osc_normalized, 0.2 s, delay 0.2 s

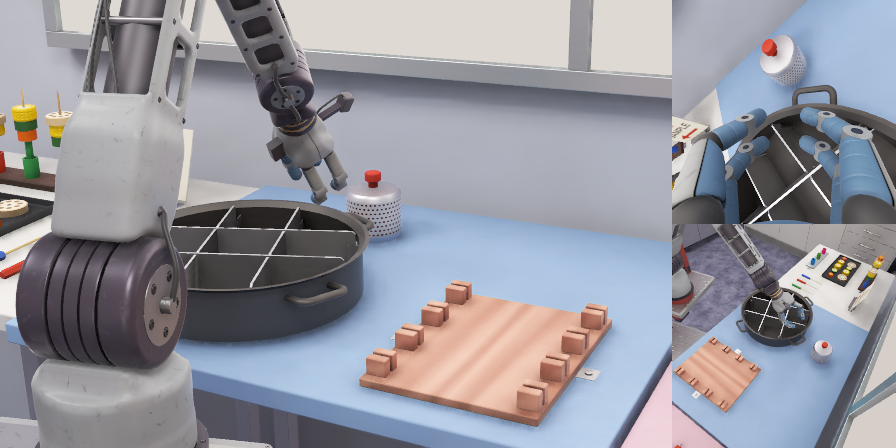R 933 -28 149, 65 2 -76, -53 -71 -46, 37, tips 19 -27 146, 18 26 147, -18 26 147, -18 -26 146. Base. Camera -631 -463 656, 91 24 -34, 24 -97 -3

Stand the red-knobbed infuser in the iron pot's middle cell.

[0.141, -0.053, 0.018, -0.007, 0.090, 0.216, 0.41, 0.000, 0.000, 0.000, 0.000, 0.000, 0.000, 0.000, 0.000, 0.000, 0.000, 0.000, 0.000, 0.000, 0.000, 0.000]
